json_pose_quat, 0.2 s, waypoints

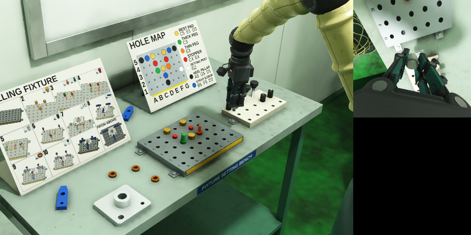R 578 -520 120, 1 0 -100, 53 -85 0, 25. Camera 290 883 913, 29 -80 -53, -93 -36 3
{"arm": {"position": [0.578, -0.520, 0.120], "rotation": [0.001, 0.961, 0.278, 0.003], "gripper": 0.025}}

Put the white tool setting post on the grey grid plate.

{"arm": {"position": [0.589, -0.485, 0.117], "rotation": [0.001, 0.936, 0.352, 0.002], "gripper": 0.000}}
